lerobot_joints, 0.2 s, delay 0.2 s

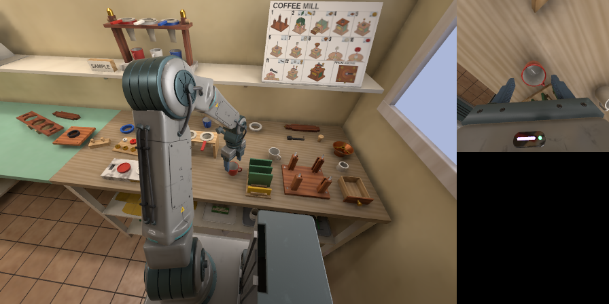R joints 79 26 -27 115 17 42 -83, -27 -436 937, 0 0 -100, -55 -83 0, 76. Torso joints 520. Base. Head -83 46. Camera -67 70 1533, 8 -69 -72, -99 -12 0
{"j1.pos": 79.4, "j2.pos": 26.2, "j3.pos": -26.6, "j4.pos": 115.5, "j5.pos": 16.9, "j6.pos": 42.1, "j7.pos": -82.6, "grip.pos": 69, "t1.pos": 520.5, "forward.pos": 0.0, "left.pos": 0.0, "turn_left.pos": 0.0, "pan.pos": -83.0, "tilt.pos": 45.8}

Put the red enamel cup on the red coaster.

{"j1.pos": 80.0, "j2.pos": 27.9, "j3.pos": -25.8, "j4.pos": 115.7, "j5.pos": 18.0, "j6.pos": 40.4, "j7.pos": -83.1, "grip.pos": 69, "t1.pos": 520.4, "forward.pos": -0.1, "left.pos": 0.0, "turn_left.pos": 0.0, "pan.pos": -83.0, "tilt.pos": 45.8}
